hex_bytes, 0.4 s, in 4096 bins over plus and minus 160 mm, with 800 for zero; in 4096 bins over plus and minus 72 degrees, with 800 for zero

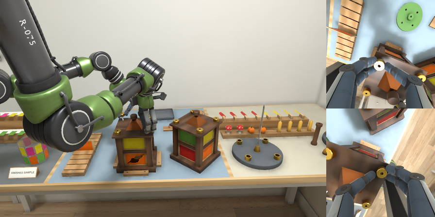R -78 427 757, 2 100 -6, 46 -6 -89, 23, tips 0 -20 144, 12 20 146, -12 20 146. L -189 417 873, -5 100 -1, 96 5 28, 14, tips 0 15 144, 12 -17 146, -12 -15 146. Base. Camera 624, -2 42 91, 100 4 0

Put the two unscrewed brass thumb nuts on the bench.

81C81280D7F07DAA90CD98007F280C80080F80380081880E800800800800800800FFC800800800800800800800800800800800800
